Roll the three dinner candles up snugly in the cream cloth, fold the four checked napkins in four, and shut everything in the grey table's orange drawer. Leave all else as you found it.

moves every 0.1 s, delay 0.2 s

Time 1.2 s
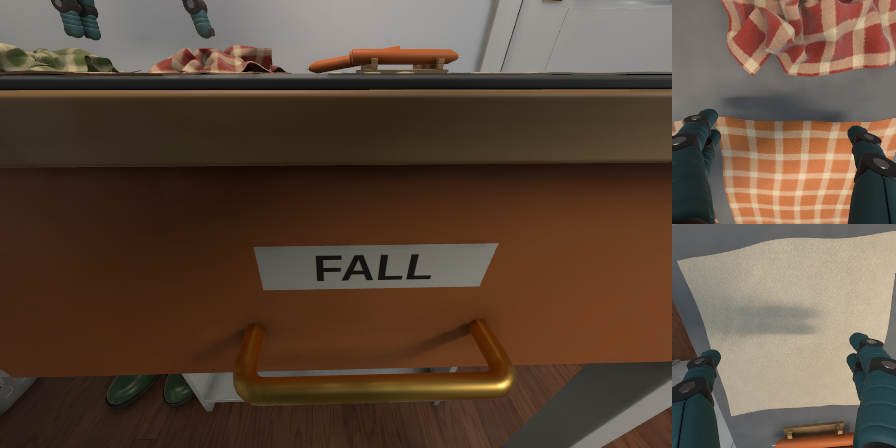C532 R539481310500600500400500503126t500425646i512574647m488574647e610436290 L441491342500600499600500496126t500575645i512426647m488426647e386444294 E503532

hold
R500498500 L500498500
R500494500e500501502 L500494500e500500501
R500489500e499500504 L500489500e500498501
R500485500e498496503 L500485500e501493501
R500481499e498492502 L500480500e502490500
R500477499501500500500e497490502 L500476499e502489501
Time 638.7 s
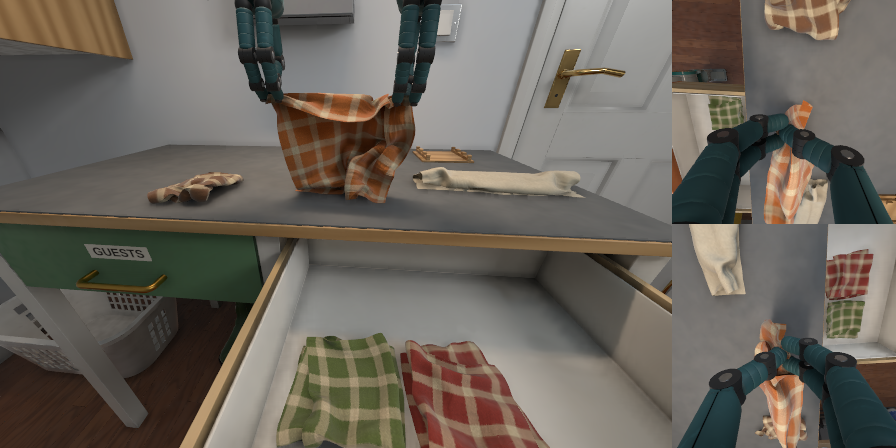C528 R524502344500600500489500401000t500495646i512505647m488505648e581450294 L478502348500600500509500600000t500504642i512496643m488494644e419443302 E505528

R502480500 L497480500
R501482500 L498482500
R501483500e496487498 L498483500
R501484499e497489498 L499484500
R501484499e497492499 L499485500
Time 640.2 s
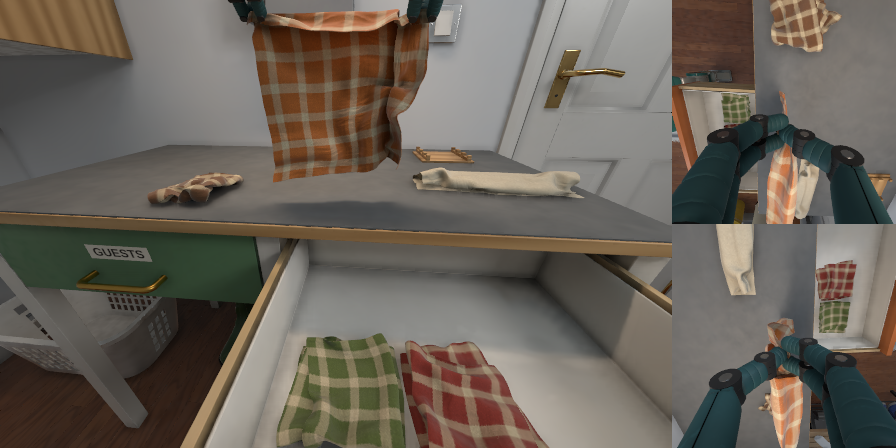C528 R526479344500600500491500400000t500495646i512505647m488505648e578438292 L475479348500600500509500600000t500504642i512496643m488494644e420435299 E505528

E500455
E500446
E500458
hold
hold
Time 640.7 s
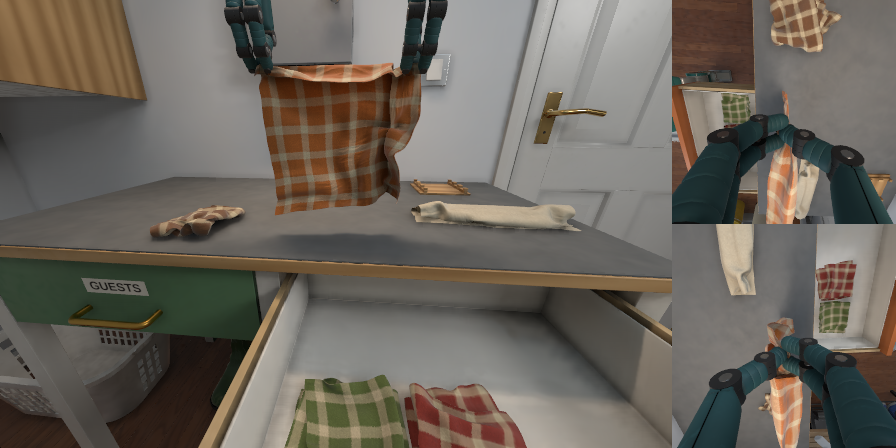C521 R522477343500600500491500400000t500495646i512505647m488505648e574436291 L471477347500600500509500600000t500504642i512496643m488494644e416432298 E505520

hold
hold
hold
hold
hold
hold
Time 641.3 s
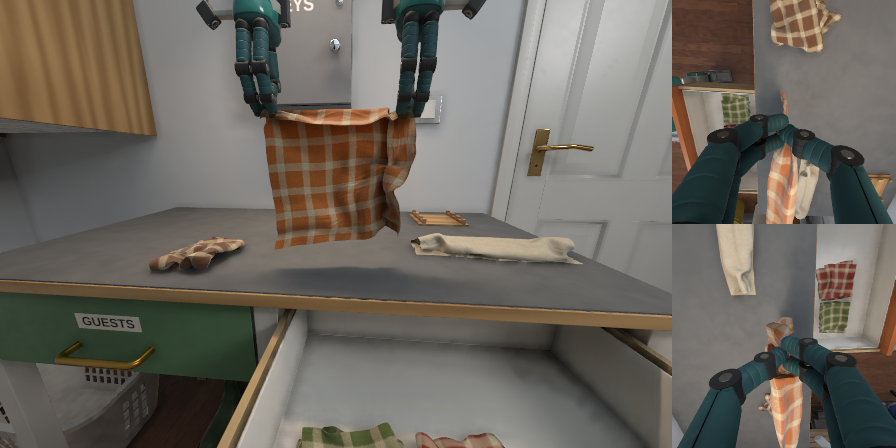C515 R524483343500600500490500400000t500495646i512505647m488505648e576442291 L473483348500600500509500600000t500504642i512496643m488494644e418438299 E505515

hold
R502500500 L499500500
R504500500 L497500501
R506500499 L496500501
R506500499 L496500500
R505500500 L496500500
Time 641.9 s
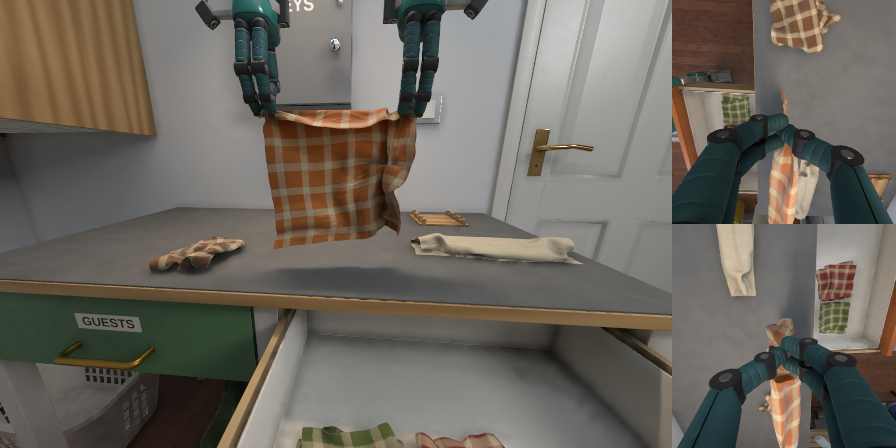C515 R525483343500600500490500400000t500495646i512505647m488505648e577442290 L473483348500600500509500600000t500504642i512496643m488494644e418438299 E505515

R504500500
L499500500
R501500500
hold
hold
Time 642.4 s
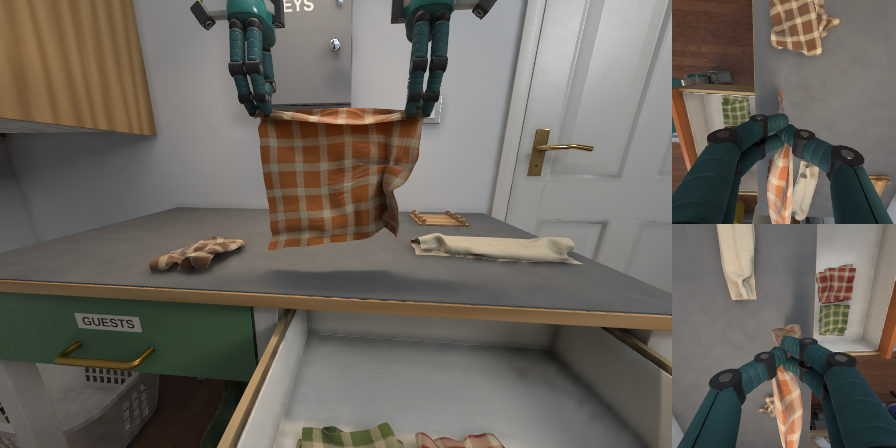C515 R527483343500600500490500400000t500495646i512505647m488505648e579442290 L471483348500600500509500600000t500504642i512496643m488494644e417438298 E505515

hold
hold
hold
hold
hold
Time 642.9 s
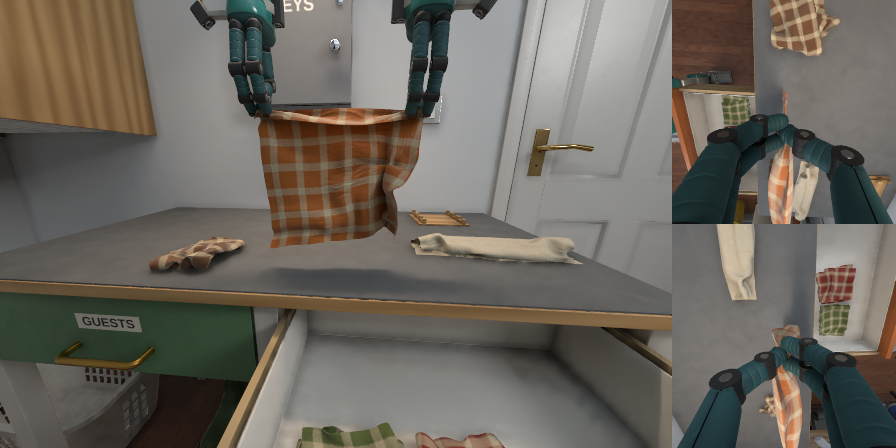C515 R527483343500600500490500400000t500495646i512505647m488505648e579442290 L471483348500600500509500600000t500504642i512496643m488494644e417438298 E505515

hold
hold
hold
hold
hold
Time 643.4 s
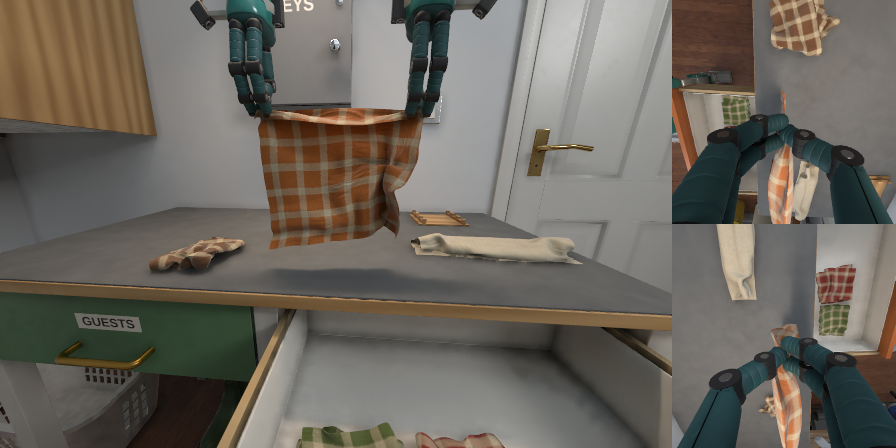C515 R527483343500600500490500400000t500495646i512505647m488505648e579442290 L471483348500600500509500600000t500504642i512496643m488494644e417438298 E505515

R500503493 L499502493
R499507485 L498504484
R498510480 L498505478
R497511479 L498506477
R498512483 L498508481
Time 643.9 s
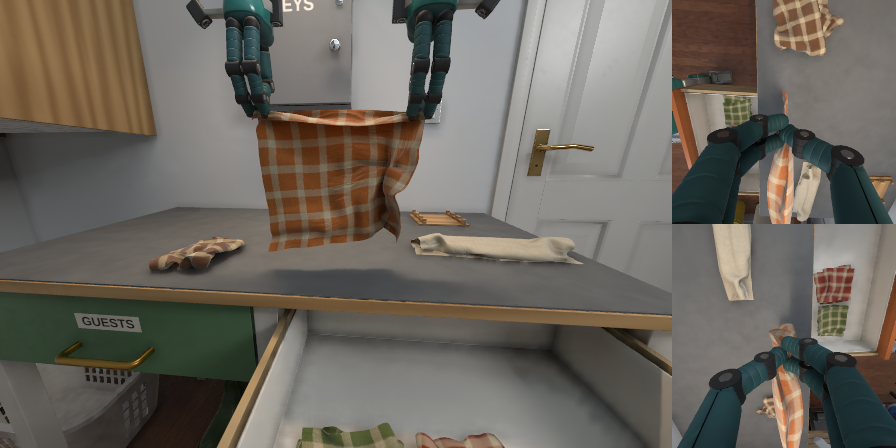C515 R527484340500600500491500400000t500495646i512505647m488505648e581443289 L471483345500600500509500600000t500504642i512496643m488494644e414438297 E505515

R499513487 L499509486
R499514494 L500509493
R500515499 L500510499
R500515502 L500511501e499501500
R500514503 L500512502
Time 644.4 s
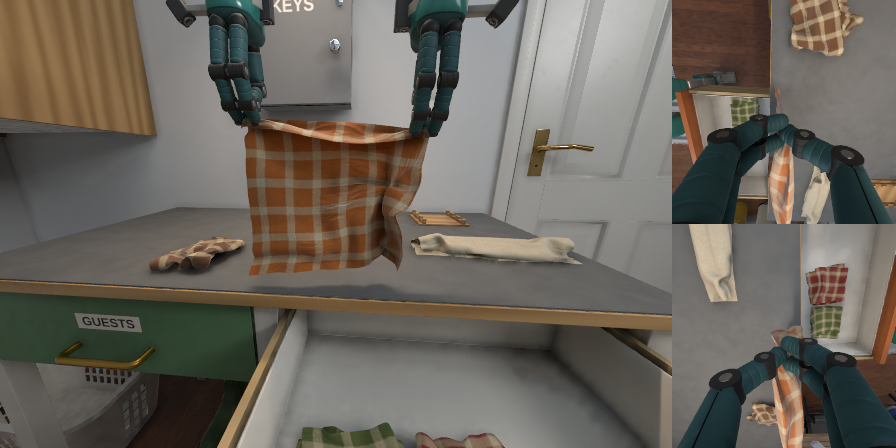C515 R526491332500600500490500400000t500495646i512505647m488505648e587445288 L470488336500600500509500600000t500504642i512496643m488494644e408439295 E505515

R501513507 L500511506
R501512511 L501511511501500500500
R502511516501500500500 L501510517
R502510518502500500500 L502510519501500500500
R502509517502500499500 L502510519502500500500
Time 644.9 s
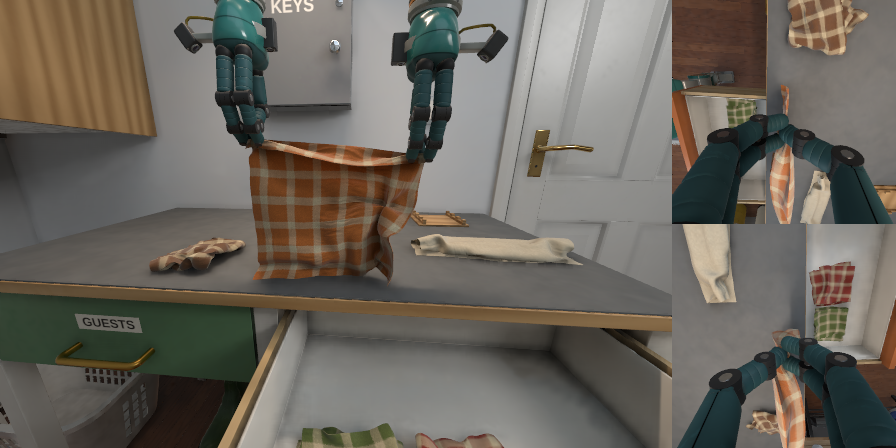C515 R527499335500600500490500400000t500495646i512505647m488505648e587449289 L470494339500600501509499600000t500504642i512496643m488494644e408442296 E505515

R502508515 L501509517
R501509514502500500500 L501509515502500500500
R501509514 L501509515
R502509514502500500500 L502510514502500500500
R502510514 L501510515
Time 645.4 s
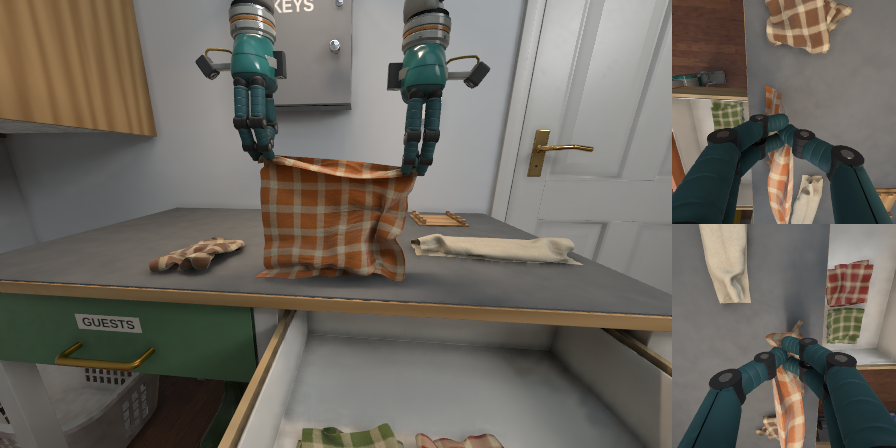C515 R527504344500600503491503400000t500495646i512505647m488505648e583452291 L471499348500600503509497600000t500504642i512496643m488494644e413445299 E505515

R501511514502500500500 L501510515502500499500
R501511515502500500500 L501511515502500499500
R502512515502500499500 L501513515502500500500
R502514514502500499500 L501514515502500500500
R501514512502500500500 L502514514502500500500
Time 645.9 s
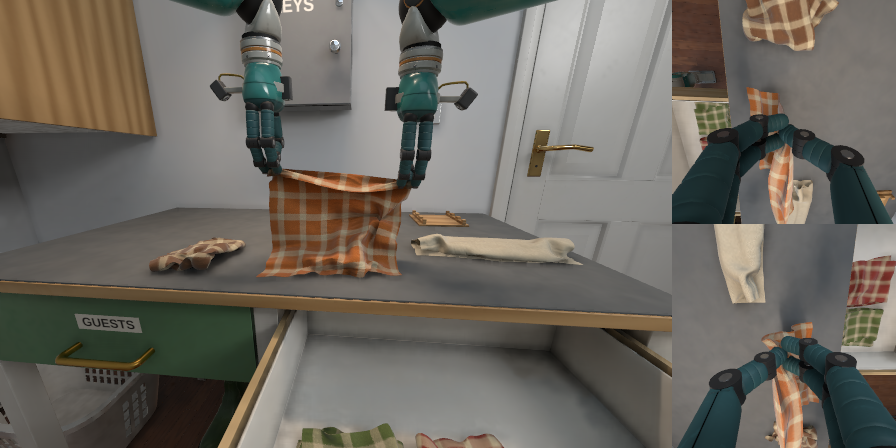C515 R528509351500600506491506401000t500495646i512505647m488505648e580456293 L472505356501600506509494599000t500504642i512496643m488494644e417449302 E505515

R501514511 L501514513502500500500
R501513510502500500500 L501514511
R501513508 L501514509501500500500
R501514506501500500500 L501514508501500500500
R501514506501500500500 L500515507501500500500
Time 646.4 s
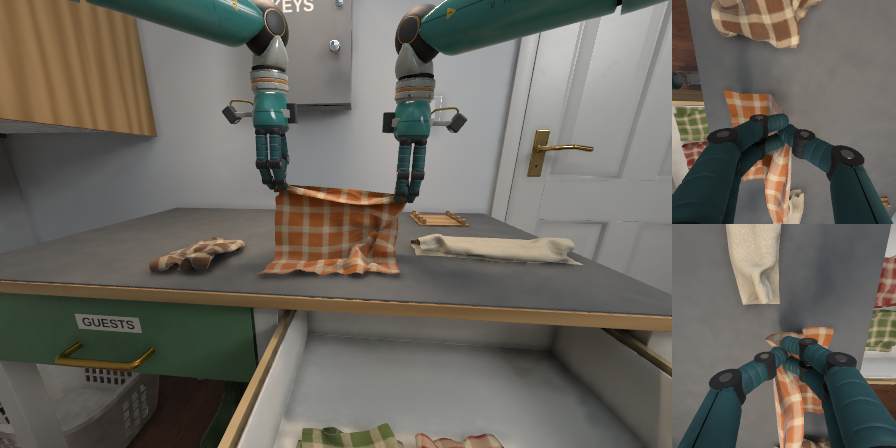C515 R529517358501600509491509401000t500495646i512505647m488505648e576460294 L472513364501600509509491599000t500504642i512496643m488494644e421453304 E505515

R500512505 L500514505501500500500
R500511503 L500513504501500500500
R500511501 L500512502
R500510500 L500512500
R500508500499500500500 L500510499499500500500
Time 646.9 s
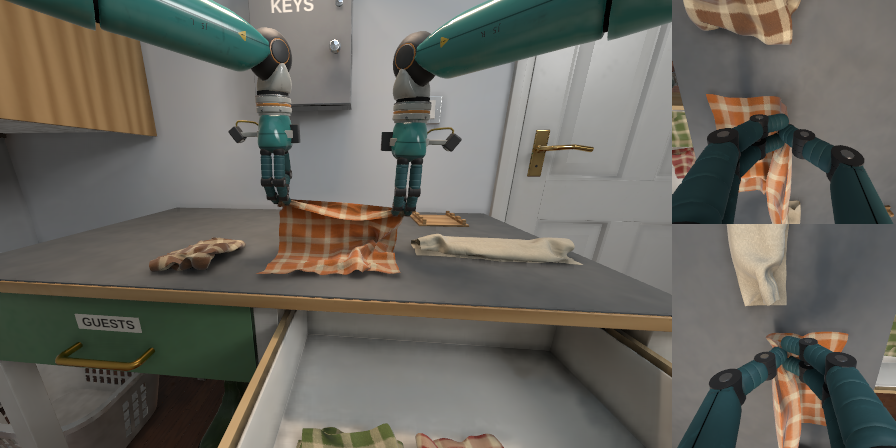C515 R529524361501599510491510401000t500495646i512505647m488505648e575464295 L473520367501599510509490599000t500504642i512496643m488494644e423458305 E505515

R500506499 L500507500
R500504499 L500504500499500500500
hold
hold
hold
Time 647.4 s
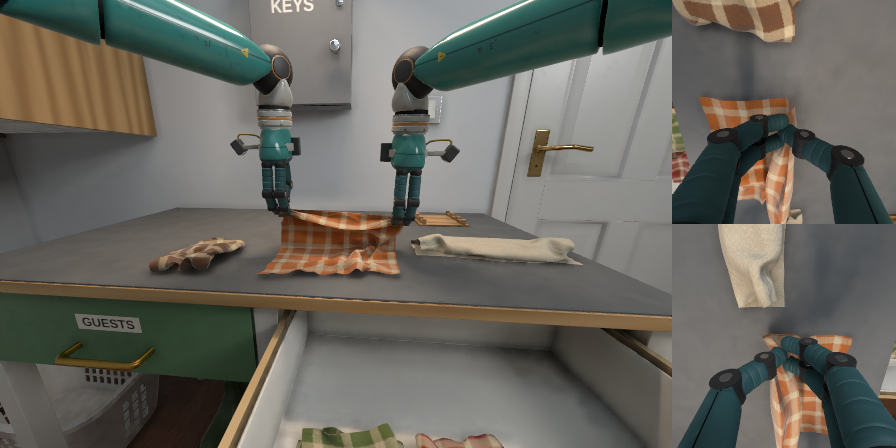C515 R529528361501600509491509401000t500495646i512505647m488505648e574466295 L473525367501600509509491599000t500504642i512496643m488494644e423460305 E505515

R500500497497500500500 L499501495498500500500
R499501493495500500500 L499501490495500500500
R498501490493500501500 L499502486493500501500
R498502488492500501500 L499502485492500501500
R498502488492500501500 L499503484492500501500
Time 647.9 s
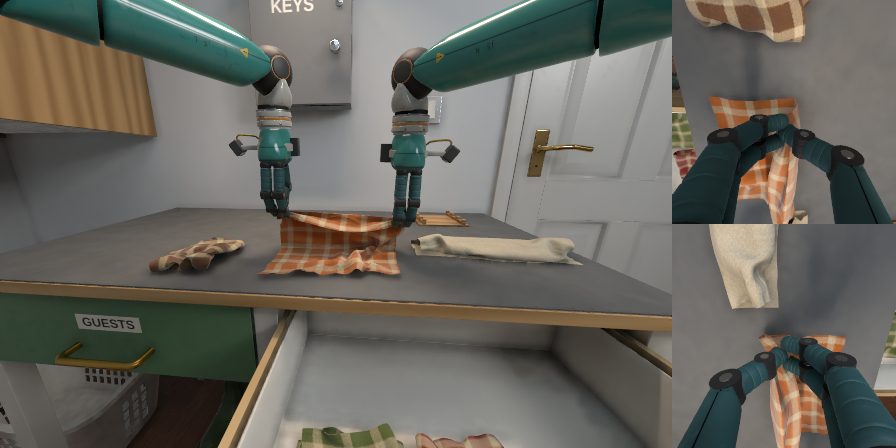C515 R529528359501600505491505401000t500495646i512505647m488505648e573466296 L473525365501600506509494599000t500504642i512496643m488494644e423460305 E505515

R498503489493500501500 L498503484493500501500
R498504489494500501500 L498504485494500500500
R499505489494500500500 L498506486494500500500
R499506489495500500500 L499508487494500501500
R499508490495500500500 L499509488495500501500
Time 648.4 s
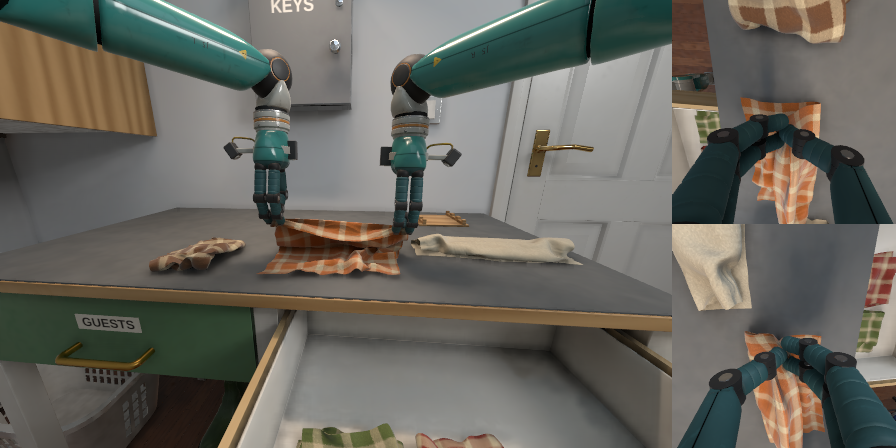C515 R528529353499600492491492401000t500495646i512505647m488505648e572468296 L472527356499600492509508599000t500504642i512496643m488494644e422461305 E505515

R500508491495500500500 L499510488496500500500
R499509492496500501500 L499510489496500500500
R499508492496500501500 L499509491496500500500
R500507493496500500500 L500508492496500500500
R499507494496500500500 L500508492496500501500e501502500
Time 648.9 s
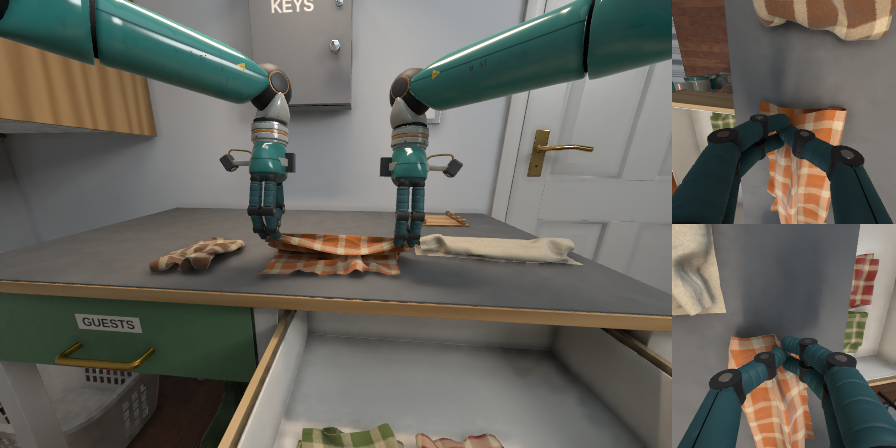C515 R527534347498598482491482402000t500495646i512505647m488505648e572470296 L471532349498598483509517598000t500504642i512496643m488494644e421464305 E505515

R499507494497500500500 L499509493496500501500e503501501
R500507495497500500500 L499508495497500500500
R500507497 L499508496
R499508497 L500509496499500500500
R500507498 L500508497
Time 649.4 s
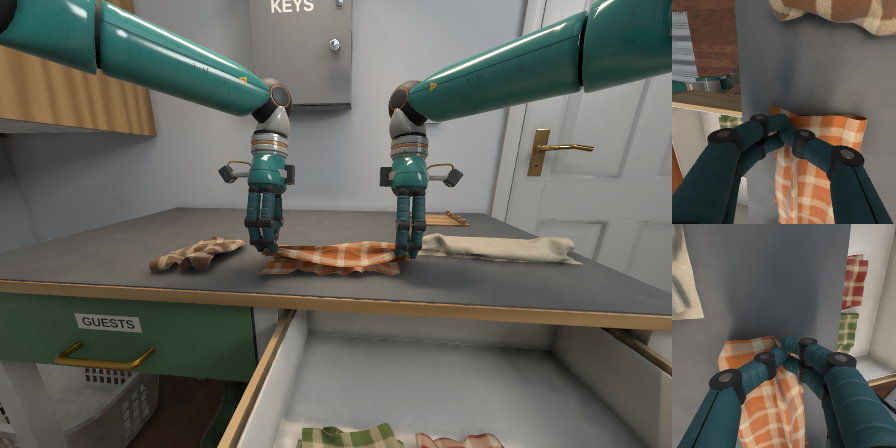C515 R527537343498597476491476403000t500495646i512505647m488505648e571473296 L471537345498597476509524597000t500504642i512497643m488494644e421465306 E505515

R501506498 L500507498
R500505499 L499506498
L499504499
hold
hold
